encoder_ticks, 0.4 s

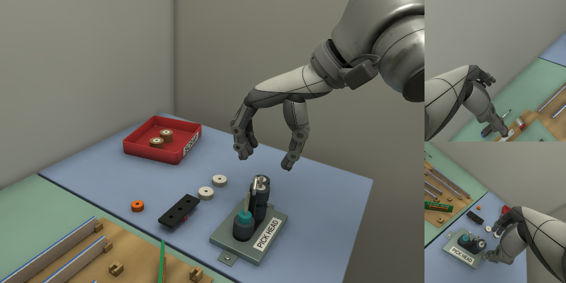R joints 9 55 -29 133 29 -72 42, 517 -297 973, 0 0 -100, 98 22 0, 48, tips 13 19 134, 25 83 135, 7 83 136, -11 83 131. L joints 42 38 -34 119 31 -100 55, 649 184 1101, 0 0 -100, -100 0 0, 104, tips 9 10 133, 25 -112 135, 6 -113 135, -11 -113 131. Torso joints 843. Base. Camera 302 77 1220, 58 -67 -48, -74 -67 5
2150,2679,1723,3556,2379,1225,2526,48,13,19,134,25,83,135,7,83,136,-11,83,131,2531,2477,1656,3397,2396,914,2675,104,9,10,133,25,-112,135,6,-113,135,-11,-113,131,843,0,0,2048

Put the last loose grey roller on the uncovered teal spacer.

2160,2752,1749,3423,2549,1397,2325,48,13,19,134,25,82,135,6,83,136,-11,83,131,2530,2477,1657,3398,2396,914,2675,104,9,10,133,25,-112,135,7,-113,135,-11,-113,131,842,0,0,2048
